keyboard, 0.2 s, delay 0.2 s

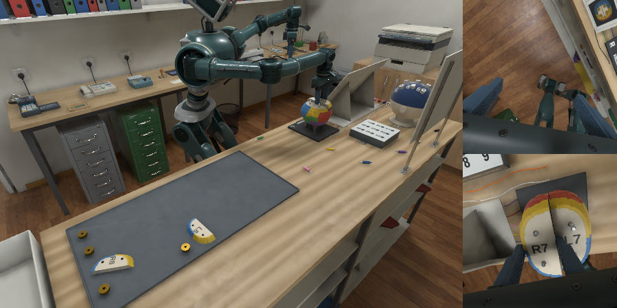R 418 486 1180, 10 99 8, -77 12 -62, 49. L 319 358 1529, 0 100 0, -12 0 -99, 110. Base. Camera 642, -1 56 83, 100 2 0

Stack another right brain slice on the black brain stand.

R> a1 z15
